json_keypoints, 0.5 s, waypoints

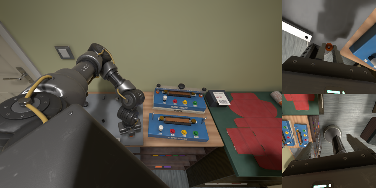R 370 -289 1366, 0 0 -100, -61 -79 0, 110. L 298 279 918, 0 0 -100, 83 -56 0, 23. Head 40 49. Camera 110 50 1594, 51 42 -75, 64 -77 0
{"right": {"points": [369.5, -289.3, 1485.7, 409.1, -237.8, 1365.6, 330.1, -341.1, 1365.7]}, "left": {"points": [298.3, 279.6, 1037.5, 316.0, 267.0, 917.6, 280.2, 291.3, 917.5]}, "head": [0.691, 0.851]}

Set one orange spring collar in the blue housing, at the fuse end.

{"right": {"points": [370.0, -290.1, 1485.1, 409.5, -238.6, 1365.1, 330.6, -341.8, 1365.2]}, "left": {"points": [452.2, 248.6, 1131.8, 470.3, 246.0, 1011.8, 433.3, 250.7, 1011.9]}}
